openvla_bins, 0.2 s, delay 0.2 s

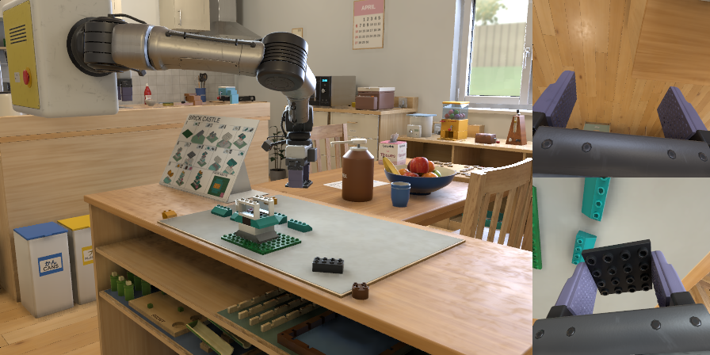R 92 9 1413, 1 98 20, 30 -20 93, 63. L -547 -302 1911, 1 98 20, 62 15 -77, 94. Base. Camera 413, -1 -98 -20

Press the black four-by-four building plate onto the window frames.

107 128 99 128 151 131 135 128 128 128 128 128 128 255 128 128 128
